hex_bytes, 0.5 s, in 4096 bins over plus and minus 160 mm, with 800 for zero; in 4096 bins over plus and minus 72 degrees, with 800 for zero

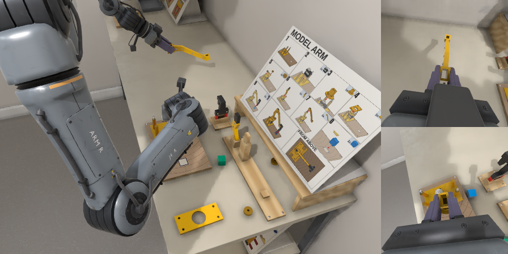R -46 683 723, -10 76 64, 99 3 12, 21. L -81 646 1105, 73 67 13, 18 0 -98, 22. Base. Camera 793, 0 71 70, 100 -1 0

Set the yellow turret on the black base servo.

8FD70D96189E86B710FEF800800800800800800FF5800800800
